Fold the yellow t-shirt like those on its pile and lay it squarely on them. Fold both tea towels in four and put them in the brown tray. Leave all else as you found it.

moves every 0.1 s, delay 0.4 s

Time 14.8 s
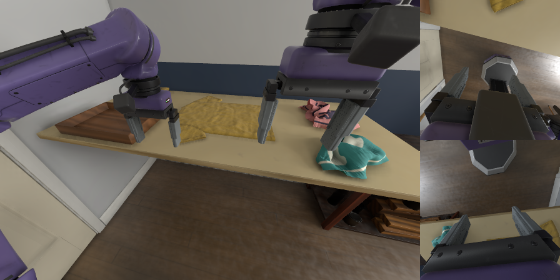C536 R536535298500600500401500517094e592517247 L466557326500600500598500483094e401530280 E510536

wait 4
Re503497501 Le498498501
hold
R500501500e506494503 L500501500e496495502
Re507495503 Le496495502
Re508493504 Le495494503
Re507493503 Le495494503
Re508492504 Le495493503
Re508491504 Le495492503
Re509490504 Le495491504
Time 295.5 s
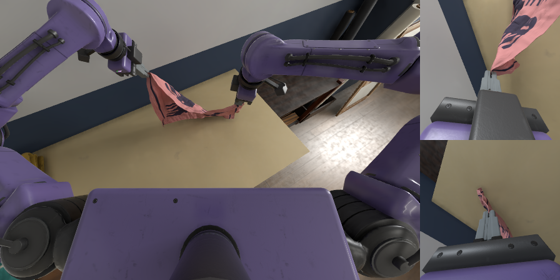C566 R528603336496597523482522404001e606538290 L443588353512591539497539408002e377561277 E500566

R502458499504492500500e503492490 L491480473495499498500
R502461499503493500500 L492481474495499499500
R501473499502495500500 L495487482
R501487500 L497493491
hold
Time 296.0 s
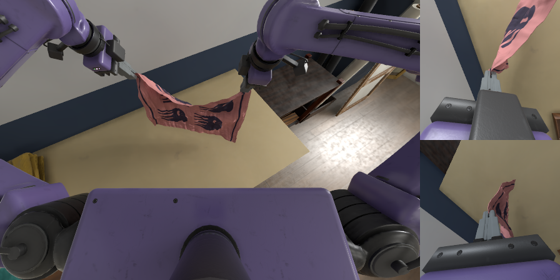C566 R529585335492596527494527404001e609535285 L439580342514593533499534406002e374558270 E500566

hold
hold
hold
L501500499
hold
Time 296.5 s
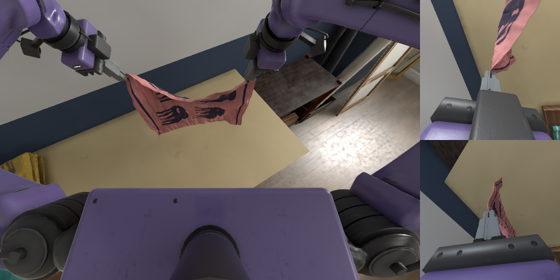C566 R530575335490595529500530404001e610533283 L436575335515595529500530404002e373557267 E500566

hold
hold
hold
hold
hold
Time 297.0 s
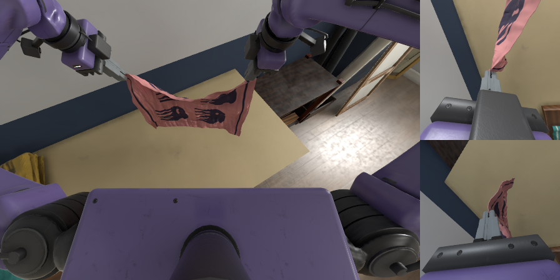C566 R530575335490595529500529404001e610533283 L437575335514595529500530404002e373557267 E500566

hold
hold
hold
hold
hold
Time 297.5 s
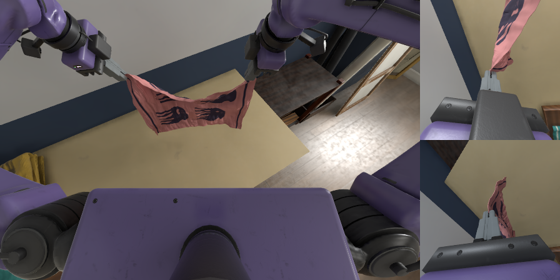C566 R530575335490595529500529404001e610533282 L437575335515595529500530404002e373557267 E500566

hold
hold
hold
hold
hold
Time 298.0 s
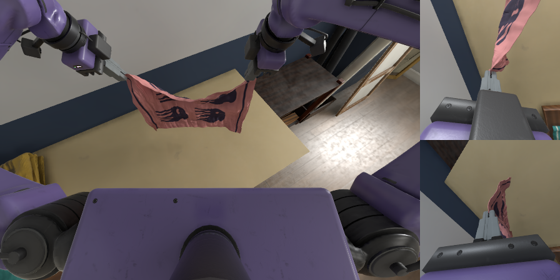C566 R530575335490595529500529404001e610533282 L437575335514595529500530404002e373557267 E500566

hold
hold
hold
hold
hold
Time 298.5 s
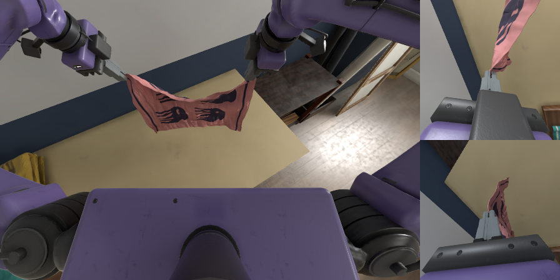C566 R530575335490595529500529404001e610533282 L437575335514595529500530404002e373557267 E500566

B499500506
B497500518
B495500533
R498499499 L498499498500499499500 B493500548
R497499499 L497500498 B491500559
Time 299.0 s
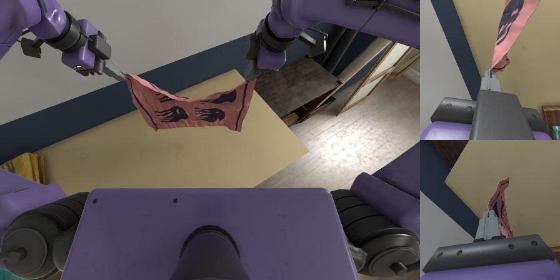C566 R530575335490595529500529404001e610533283 L437575335514595529500530404002e373557266 E500566

R497499499500499500500 L497500498 B489499569
B489499576
B488499580
B488499580
R500500500 B488499578
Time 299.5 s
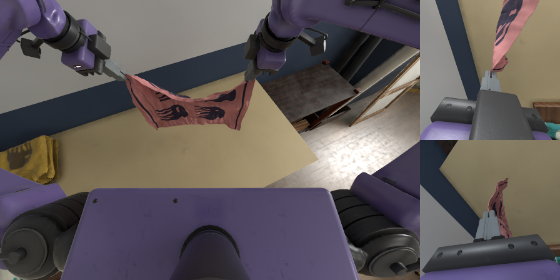C566 R529575335490595529500529404001e610533282 L436575335515595529501529404002e373557266 E500566

B489499574
B490499567
B491499557
R502500500 B493500544
B495500530
